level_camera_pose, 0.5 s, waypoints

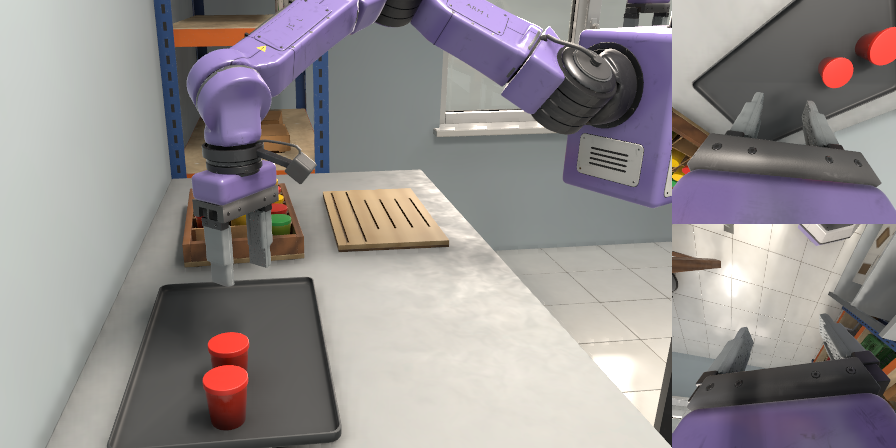R 709 123 1521, 0 100 0, -84 0 -53, 94. L -117 313 708, 1 100 1, -57 1 -82, 56. Base. Camera 425, 0 35 94, 100 1 0
R677531630500600500416500447094 L471578427501600501443501418056 B500500500

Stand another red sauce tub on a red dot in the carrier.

L469583405500600500443500418056
